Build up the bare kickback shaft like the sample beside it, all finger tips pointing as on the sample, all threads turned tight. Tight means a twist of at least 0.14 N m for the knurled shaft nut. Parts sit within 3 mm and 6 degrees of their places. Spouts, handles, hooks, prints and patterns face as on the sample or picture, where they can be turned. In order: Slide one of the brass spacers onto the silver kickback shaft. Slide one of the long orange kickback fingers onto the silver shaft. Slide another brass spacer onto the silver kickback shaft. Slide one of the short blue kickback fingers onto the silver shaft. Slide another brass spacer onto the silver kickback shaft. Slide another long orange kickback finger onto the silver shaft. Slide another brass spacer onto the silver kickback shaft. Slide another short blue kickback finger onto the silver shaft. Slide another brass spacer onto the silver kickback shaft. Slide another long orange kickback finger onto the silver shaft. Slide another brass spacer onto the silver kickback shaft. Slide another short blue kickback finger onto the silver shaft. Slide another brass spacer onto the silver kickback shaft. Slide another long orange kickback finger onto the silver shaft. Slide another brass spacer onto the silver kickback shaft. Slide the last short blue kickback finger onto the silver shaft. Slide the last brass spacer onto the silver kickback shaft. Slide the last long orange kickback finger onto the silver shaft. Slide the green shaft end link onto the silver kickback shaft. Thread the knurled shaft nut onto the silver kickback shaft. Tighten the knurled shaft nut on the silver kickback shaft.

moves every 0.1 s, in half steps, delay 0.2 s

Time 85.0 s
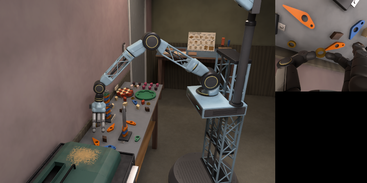C525 R427723602491598484527487405026t500473658i530603673m500522661r470594677e521584636

R565410471501460498500
R564410475501458498500i500496502e553440507
R566412476501456496500
R570414482501452498500
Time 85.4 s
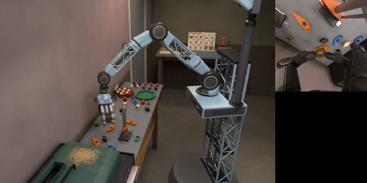C525 R440705596496599484553488416026t500473658i530600674m500522661r470594677e532570638

R573420495499446498500
R578426504500442500500t500509496i500498501
R580440514498438501500
R579456517498442501500
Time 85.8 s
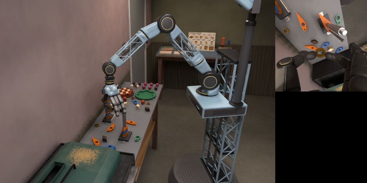C525 R455688594502599484580489441026t500473658i530598675m500522661r470594677e545559643

R571476519498452499500
R557492514498464499500
R540504510498476499500
R522506507499486498500
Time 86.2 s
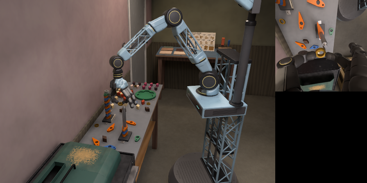C525 R470682597506599484595489472026t500473658i530597676m500522661r470594677e555552648

R509502504
R502500501
hold
hold
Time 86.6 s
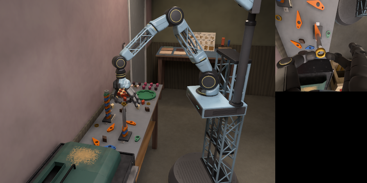C525 R473683598508598484597489478026t500473658i530597676m500522661r470594677e556552649

R498510501
R498518501498500499500
R499522502
R499522502498500499500
R500522500
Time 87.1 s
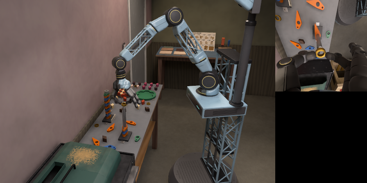C525 R473685598508598484597488478026t500473658i530597676m500522661r470594677e554553650

R500524500
R501524502
R501528502496500501500
R500532500488500503500
